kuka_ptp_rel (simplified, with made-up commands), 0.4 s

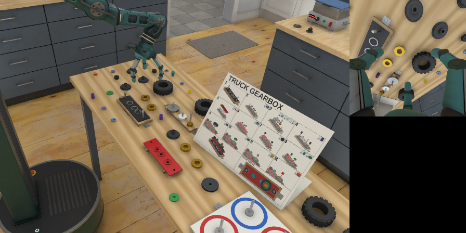R joints 2 47 32 -13 -114 -21, 543 -36 118, 4 0 -100, 95 30 4, 116, tips 0 -68 153, 57 33 153, -57 33 153. Torso joints 811. Base. Camera 144 -1164 836, 34 70 -63, 91 -40 5

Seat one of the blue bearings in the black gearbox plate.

PTP_REL {A1 -1.31, A2 -4.67, A3 8.90, A4 -9.69, A5 0.13, A6 -16.79}
GRIP(87.1)
SET_thumb({thumb_x 0.0, thumb_y 10.0, thumb_z 0.1})
SET_index({index_x -11.7, index_y -7.2, index_z 0.0})
SET_middle({middle_x 11.7, middle_y -7.2, middle_z 0.0})
